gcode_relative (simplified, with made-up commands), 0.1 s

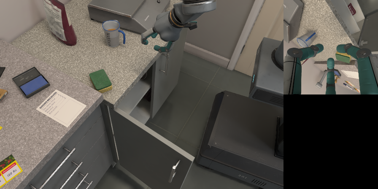R 568 257 917, 52 -15 -84, -13 96 -25, 33, tips 0 -27 146, 20 12 145, -20 12 145. Camera 358 863 1467, 23 -55 -80, -92 -38 0

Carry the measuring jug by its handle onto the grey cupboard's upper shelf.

G91 G1 X12.8 Y-10.6 Z-3.7 A0.0 B-1.2 C1.3 S43.3
